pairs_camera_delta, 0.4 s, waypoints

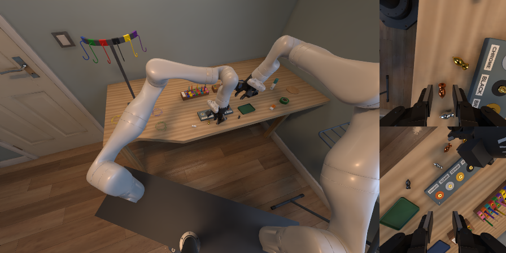R 304 -190 792, -26 39 88, -89 -46 -6, 30. L 177 -45 856, 0 59 81, -46 -72 52, 30. Camera 717, 0 -59 -81

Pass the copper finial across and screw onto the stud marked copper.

R: position x=+0 y=+0 z=+0 | L: position x=+1 y=+17 z=+22 rotation rx=-0.1 ry=+0.3 rz=+0.5
